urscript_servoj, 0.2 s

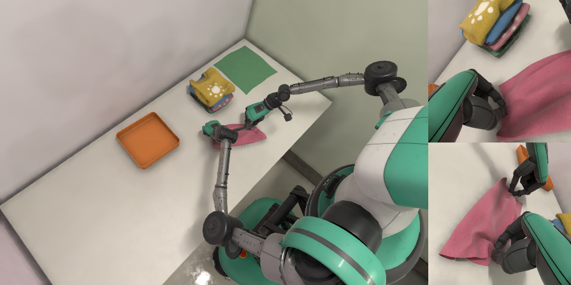R joints 76 61 -104 96 102 -29 -42, 464 -202 15, 1 -1 -100, 46 89 -1, 0, tips 15 40 123, 17 54 124, 6 45 63, -10 43 56, -22 42 51. L joints 46 14 -62 80 23 -60 34, 537 -34 16, -2 1 -100, -92 39 2, 0, tips 15 -41 123, 17 -54 124, 7 -45 63, -10 -43 56, -22 -42 51. Torso joints 278. Base. Camera 231 420 992, 26 -39 -88, -71 -69 10
servoj([1.3317, 1.0563, -1.8180, 1.6767, 1.7865, -0.5027, -0.7287]) # right
rq_move(255) # right
set_thumb([0.015, 0.040, 0.123]) # right
set_index([0.017, 0.054, 0.124]) # right
set_middle([0.006, 0.045, 0.063]) # right
set_ring([-0.010, 0.043, 0.056]) # right
set_little([-0.022, 0.042, 0.051]) # right
servoj([0.8076, 0.2501, -1.0743, 1.3939, 0.3956, -1.0557, 0.6010]) # left
rq_move(255) # left
set_thumb([0.015, -0.041, 0.123]) # left
set_index([0.017, -0.054, 0.124]) # left
set_middle([0.007, -0.045, 0.063]) # left
set_ring([-0.010, -0.043, 0.056]) # left
set_little([-0.022, -0.042, 0.051]) # left
set_torso([0.278])
set_base([0.000, 0.000, 0.0000])

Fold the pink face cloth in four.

servoj([1.3471, 1.0697, -1.8170, 1.7011, 1.7705, -0.5144, -0.7036]) # right
set_thumb([0.018, 0.066, 0.110]) # right
set_index([0.021, 0.029, 0.111]) # right
set_middle([0.006, 0.044, 0.063]) # right
servoj([0.8111, 0.2569, -1.0691, 1.4198, 0.3989, -1.0782, 0.6031]) # left
set_thumb([0.019, -0.067, 0.111]) # left
set_index([0.021, -0.029, 0.111]) # left
set_little([-0.022, -0.042, 0.052]) # left
set_base([0.000, 0.000, 0.0001])
